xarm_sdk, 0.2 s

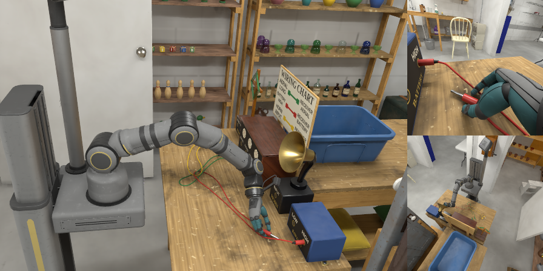R 571 -168 13, 44 -41 -80, -68 -73 0, 14, tips 12 20 105, 12 58 106, 5 36 62. Base. Camera 167 -993 847, 18 86 -48, 98 -17 6
arm.set_servo_cartesian([571.2, -167.9, 13.2, -180.0, -37.0, -42.8])
arm.set_gripper_position(148)
arm.move_thumb(12.4, 20.4, 104.6)
arm.move_index(12.5, 57.6, 105.9)
arm.move_middle(4.9, 36.4, 62.1)
base.move(0.0, 0.0, 0.0)

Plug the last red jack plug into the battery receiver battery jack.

arm.set_servo_cartesian([567.8, -163.6, 10.9, -180.0, -37.1, -46.8])
arm.set_gripper_position(141)
arm.move_thumb(12.4, 21.4, 104.6)
arm.move_index(12.6, 57.7, 104.9)
arm.move_middle(4.9, 36.4, 62.5)
base.move(0.1, 0.0, 0.0)
